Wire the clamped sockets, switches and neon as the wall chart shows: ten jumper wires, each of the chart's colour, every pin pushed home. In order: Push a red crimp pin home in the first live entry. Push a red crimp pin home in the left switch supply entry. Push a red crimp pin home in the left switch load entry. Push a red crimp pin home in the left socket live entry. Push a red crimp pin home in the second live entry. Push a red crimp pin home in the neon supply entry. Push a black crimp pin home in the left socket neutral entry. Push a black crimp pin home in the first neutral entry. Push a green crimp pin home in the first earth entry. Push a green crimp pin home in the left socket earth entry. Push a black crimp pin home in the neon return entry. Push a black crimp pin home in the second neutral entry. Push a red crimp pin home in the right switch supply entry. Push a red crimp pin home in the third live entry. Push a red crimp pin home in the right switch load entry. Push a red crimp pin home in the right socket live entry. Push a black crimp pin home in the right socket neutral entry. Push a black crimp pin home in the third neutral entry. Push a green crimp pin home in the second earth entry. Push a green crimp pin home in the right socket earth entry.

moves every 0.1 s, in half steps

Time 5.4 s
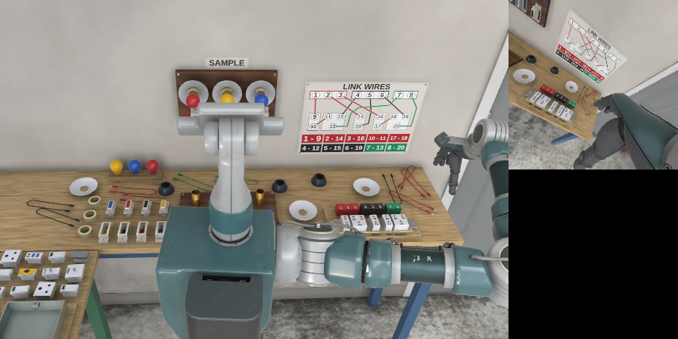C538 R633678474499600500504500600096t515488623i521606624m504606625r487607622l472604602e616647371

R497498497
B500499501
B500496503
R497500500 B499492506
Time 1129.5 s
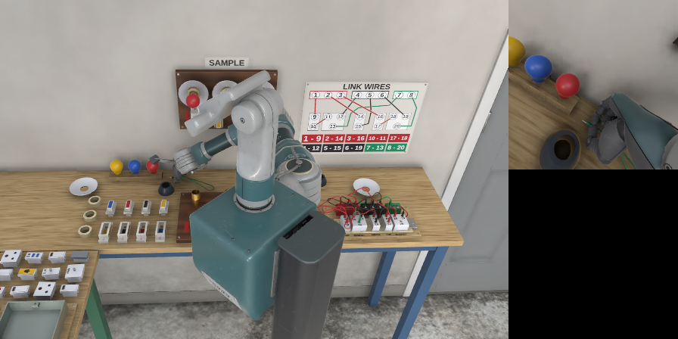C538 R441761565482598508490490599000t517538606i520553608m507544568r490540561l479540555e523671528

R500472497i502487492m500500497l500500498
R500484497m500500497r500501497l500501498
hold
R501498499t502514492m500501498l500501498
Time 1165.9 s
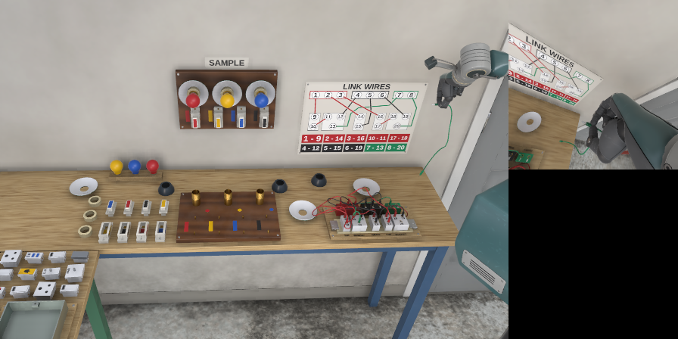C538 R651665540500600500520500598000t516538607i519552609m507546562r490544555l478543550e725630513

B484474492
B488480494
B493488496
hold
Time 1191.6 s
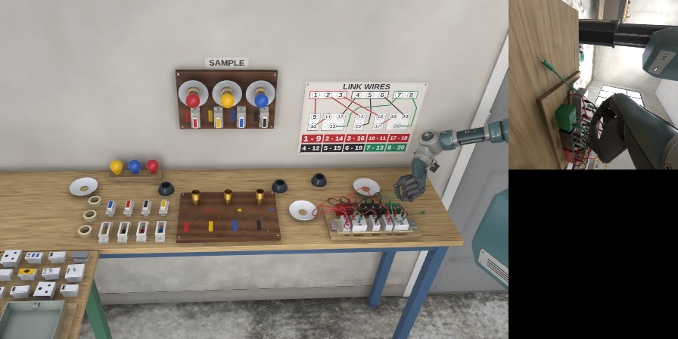C538 R629742524419556482522500402000t516539607i519553609m507545562r490544555l478542551e722672524

Rt504519487i505481485m500501498r499501498
Rt503515491i504485489r499500499
Rm499500500
R500500497m500500501r500500501
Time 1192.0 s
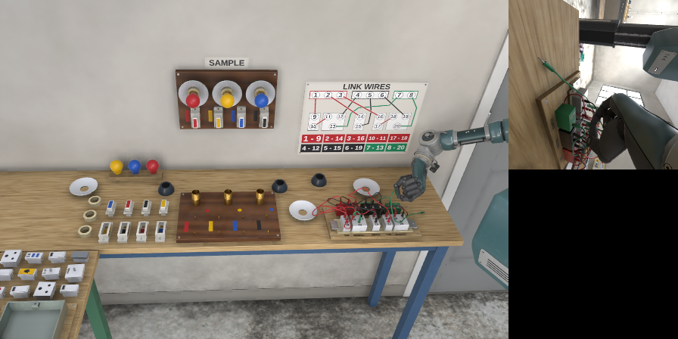C538 R629742524419556482522500402000t516538607i519553609m506546561r489544554l477543550e722672524

hold
hold
hold
hold
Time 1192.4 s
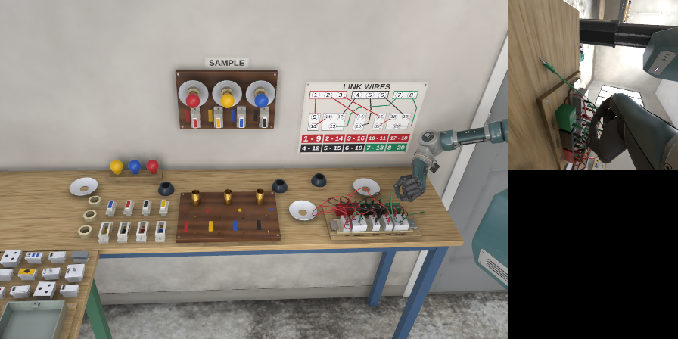C538 R629742524419556482522500402000t516538607i519553609m507546562r490544555l477543550e722672524

hold
hold
hold
hold
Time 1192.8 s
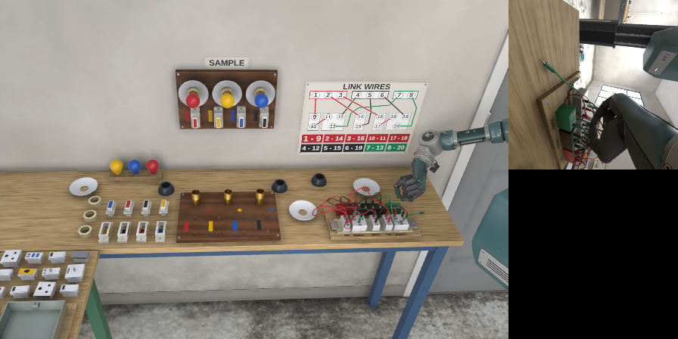C538 R629742524419556482522500402000t516538607i519553609m507546562r490544555l477543550e722672524

hold
hold
hold
hold
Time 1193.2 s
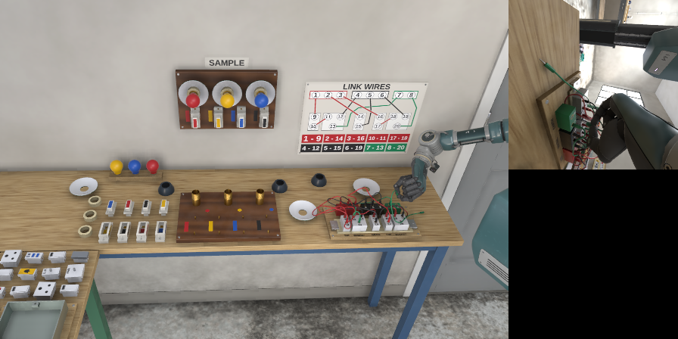C538 R629742524419556482522500402000t516538607i519553609m507546562r490544555l477543550e722672524

hold
hold
hold
hold
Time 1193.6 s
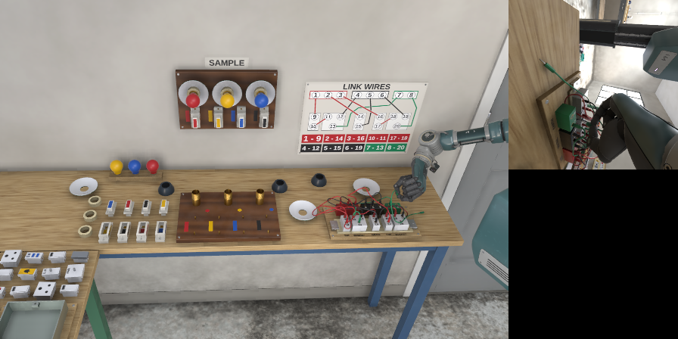C538 R629742524419556482522500402000t516538607i519553609m507546562r490544555l477543550e722672524

hold
hold
hold
hold
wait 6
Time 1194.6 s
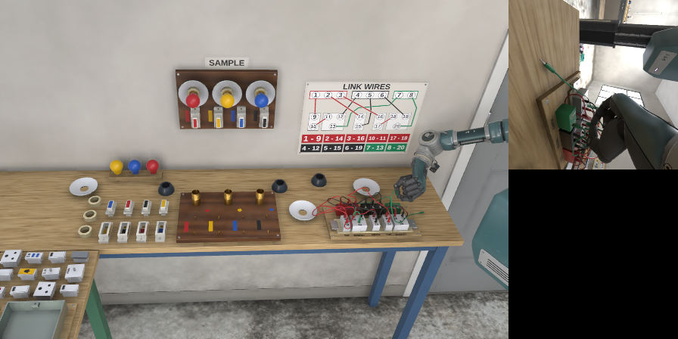C538 R629742524419556482522500402000t516538607i519553609m507546562r490544555l477543550e722672524

hold
hold
hold
hold
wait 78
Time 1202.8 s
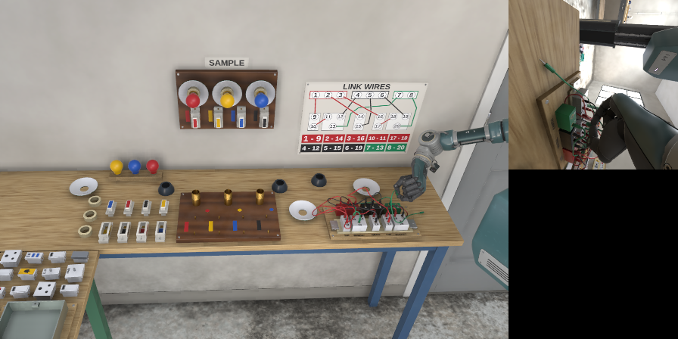C538 R629742524419556482522500402000t517538607i519553609m507546562r490544555l477543550e722672524

hold
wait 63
R501500496497500509500
R503502497494500517500
R507504499492500526500
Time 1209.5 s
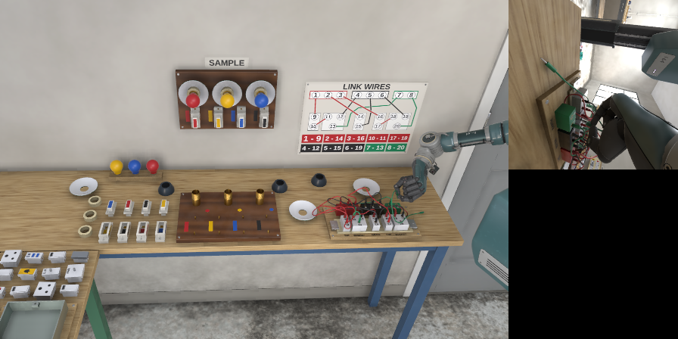C538 R629742524416551481522499402000t517538607i519553609m507546562r490544555l477543550e723674524

R508506500490500530500
R508508500489500531500
R507510501489502531500
R504512499490502527500
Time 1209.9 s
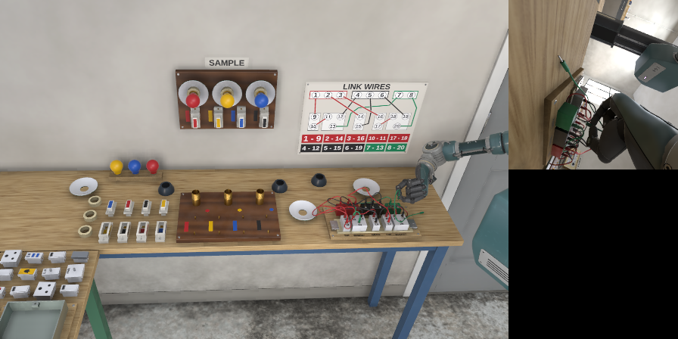C538 R630743525407529478522496403000t517538607i519553609m507546562r490544555l477543550e725682522

R503512497494500520500
R501510499497500511500
R500510497497500506500
hold
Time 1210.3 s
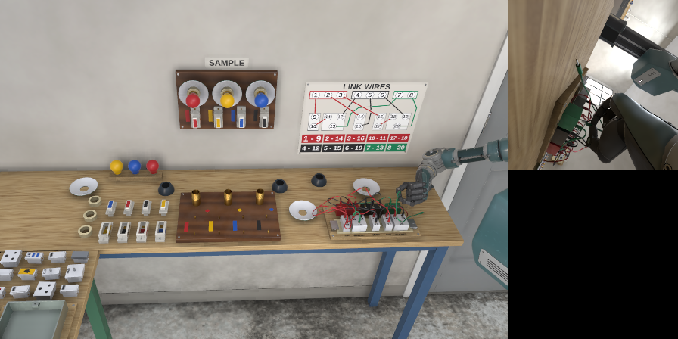C538 R631745525404519477522495403000t517538607i519553609m507546562r490544555l477543550e724687521

hold
hold
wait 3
R499498499
hold
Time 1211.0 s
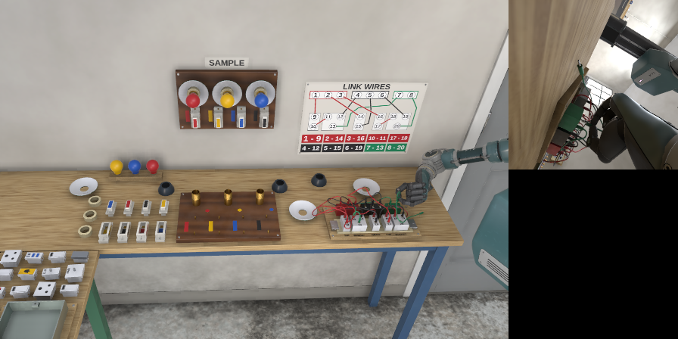C538 R631745525404518477522494403000t517538607i519553609m507546562r490544555l477543550e723687521

R500498497501500501500
hold
hold
hold
hold
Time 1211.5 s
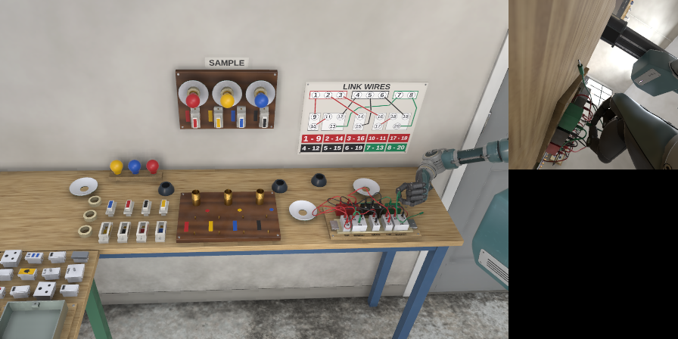C538 R631745525404518477522495403000t517538607i519553609m507546562r490544555l477543550e724687521

R500502497
R500504497
R500508497
R499508499
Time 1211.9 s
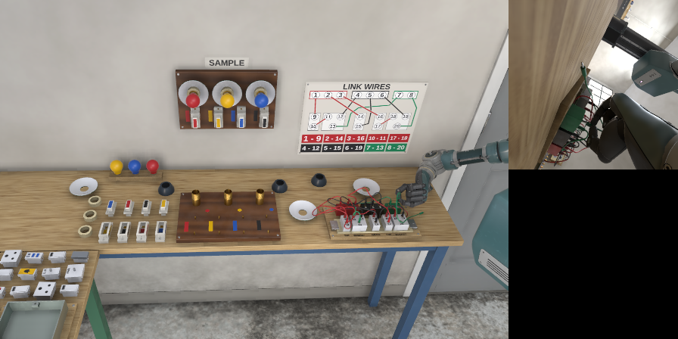C538 R631746525404518477522495403000t517538607i519553609m507546562r490544555l477543550e723688521

hold
R500504497t503516490i504484488m500499501r500499500l501499501
Rt504519487i505481485
Rt504522485i505479483
Rt505525481i506476479
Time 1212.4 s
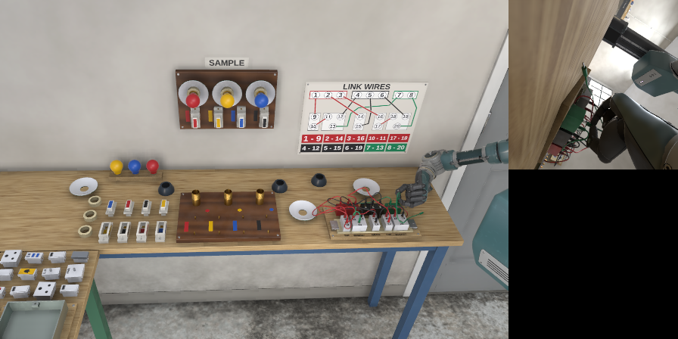C538 R631746525404518477522495403000t516539607i519553609m507545562r490543556l478542551e723688521

R500506497t506527478i507475476
Rt506528477i507474475
R500508497
hold
hold
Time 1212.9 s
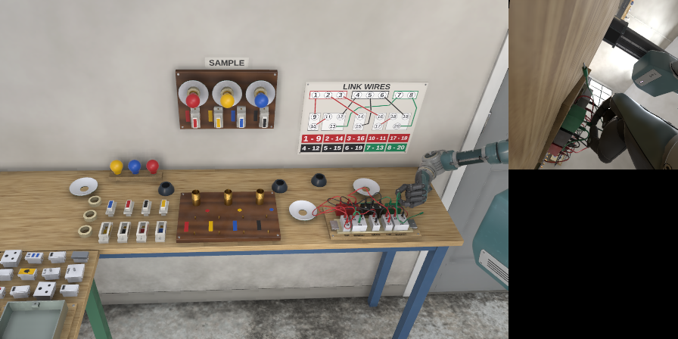C538 R631747525404518477522495403000t516539607i519553609m507545562r490543556l478542551e723688521

hold
hold
R500500497
R500494497
R499492496
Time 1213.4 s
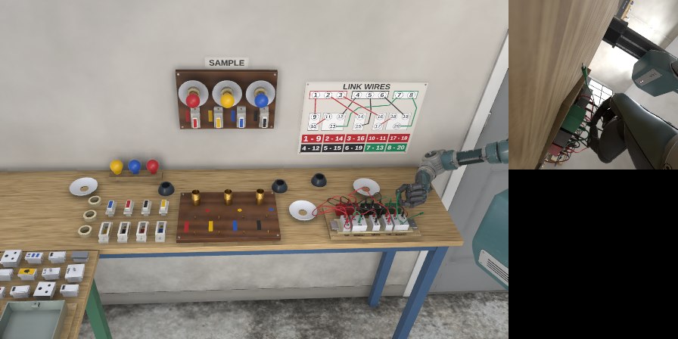C538 R631747525404518477522495403000t516539607i519553609m507545562r490543556l478542551e723688521

R499494496t506524481i506476479
R499500496t505521485i505479483m500501498r500501498l500501499
R500506497t504517489i504482487
Rt503515491i503485489m500501499r500501499
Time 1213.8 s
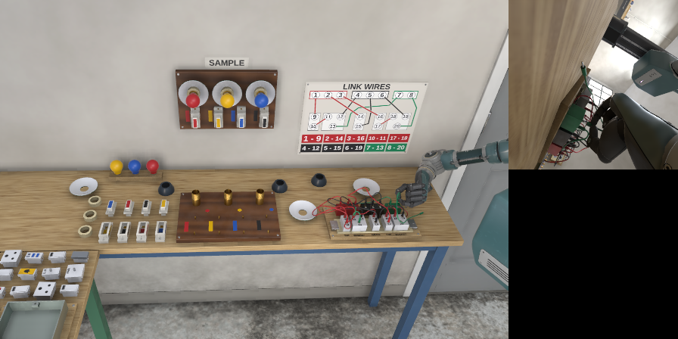C538 R631746525404518477522495403000t516539607i519553609m507546561r490544554l478542550e723688520

Rm500500501
Rt504518488i504482486r500500501l501500501
Rt504520486i504480484
R500502497t505524482i505477480r500499501
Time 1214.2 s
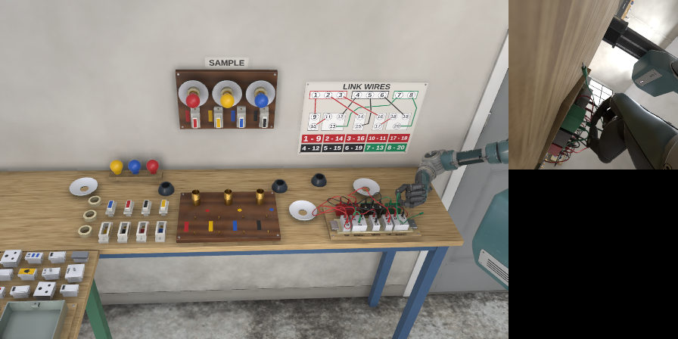C538 R631746525404518477522495403000t516539607i519553609m507546562r490544555l478542550e723688520

R500504497503500500500t506526480i506475478
R500506497t506528477i507474475
hold
hold
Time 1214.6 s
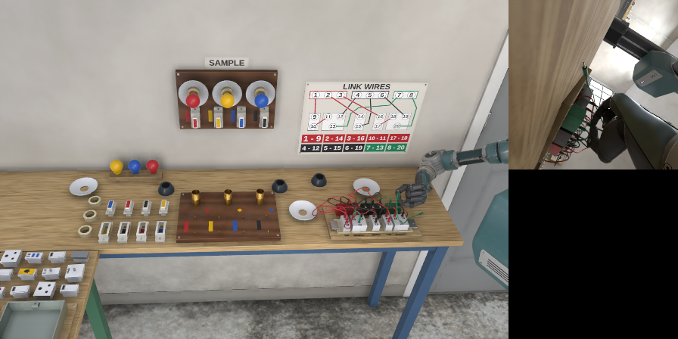C538 R631747525404518478522496403000t516539607i519553609m507546562r490543556l478542550e723688520

R500500497
R500494497
R499494496
R497496494t505524481i506476479e497494503
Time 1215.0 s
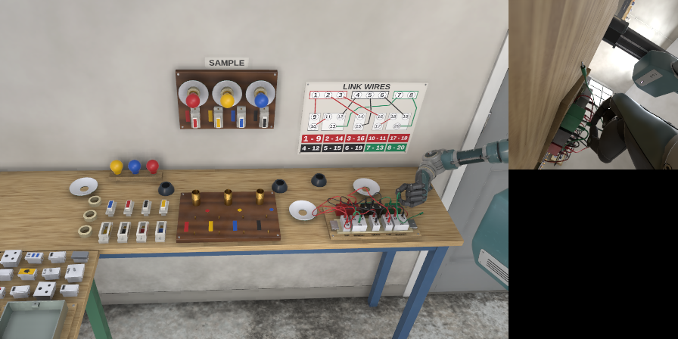C538 R631746525404518478522496403000t516539607i519553609m507546562r490543556l478542550e723688520

R497502494t505521485i505479483m500500499r500501498l500500499
R497504497t504517489i504482487
R499506496t503515491i503485489
Rr499500500l500500501
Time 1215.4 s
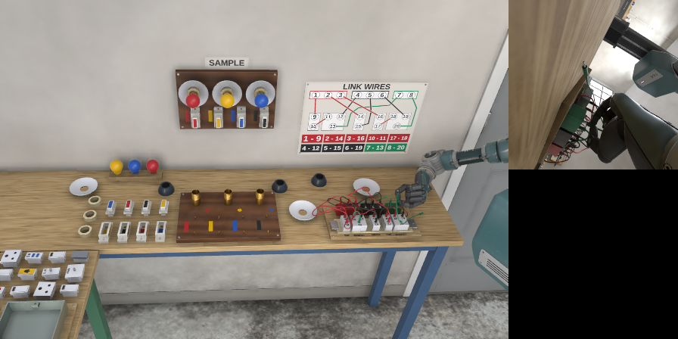C538 R630747524404518478522496403000t516539607i519553609m507546561r490544554l478542549e723687521

Rt504517488i504482486m500500501r500500501
Rt504520486i504480484
Rt505524482i505477480
R500504497499500499500t506526480i506475478
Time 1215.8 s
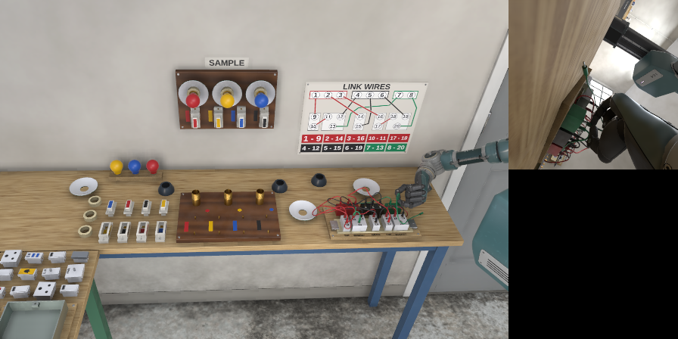C538 R630747524404518478522496403000t516539607i519553609m507546562r490544555l478542550e723687521

R500506497496500499500t507528477i507474474
Rt506528477
Ri507473475
hold
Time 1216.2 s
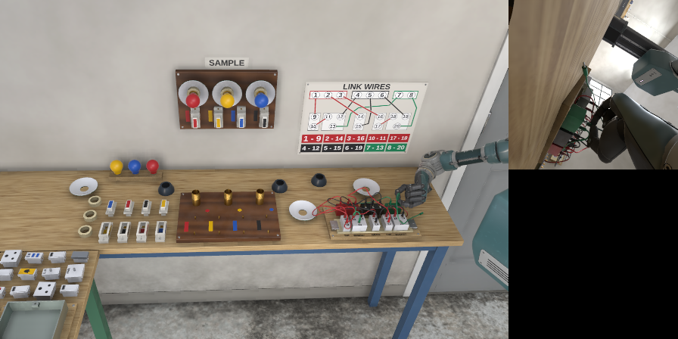C538 R630747525404518477522494403000t516539607i519553609m507546562r490544555l478542550e722688521

hold
R501500496
R501494496
R501494499
R504496501t506524481i506476479
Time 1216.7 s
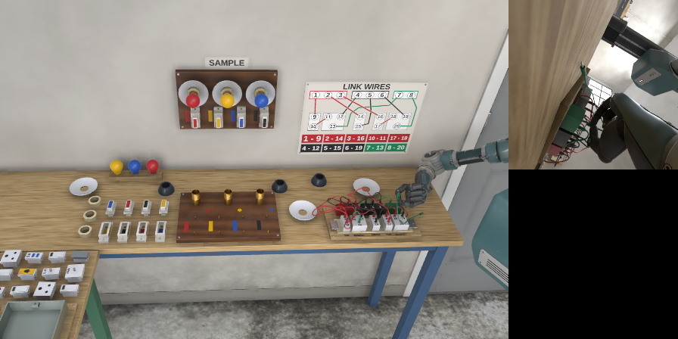C538 R631746525404518477522494403000t516539607i519553609m507546562r490544555l478542550e723687521

R503502500t505521485i505479483m500500499r499500499l500500499
R501506499t504517489i504482487
Rt503515491i503485489
R500502497t504516490i504483488l501500500
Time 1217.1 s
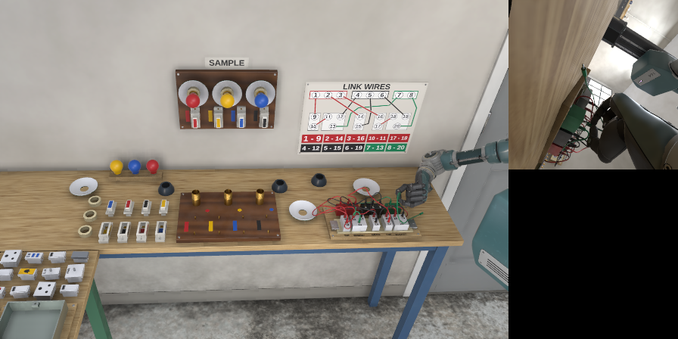C538 R631747525404518477522494403000t516539607i519553610m507546561r489544555l477542550e722688521

Rt504519487i504481485m500500501r500500501l501500501
Rt505521485i505479483
Rt506525481i506476479
R500498497t506527478i506474476
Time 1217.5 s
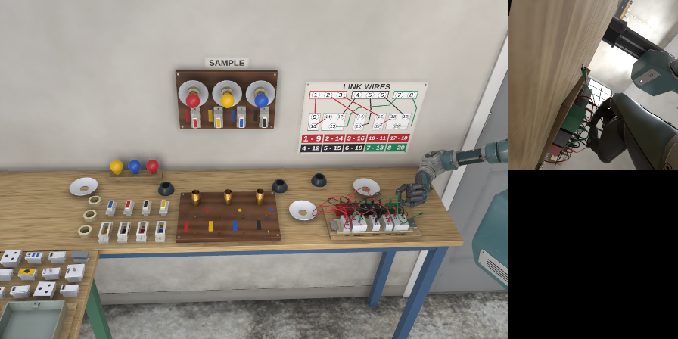C538 R631747525404518477522494403000t516539607i519553609m507546562r489544556l478542550e722688521

R499496496t506528477i507474474
R494496494t506526479i506475476
R491496492t505523483i505477481r500500499
R494502492t504519487i504481485m500500498r500501498l500500499
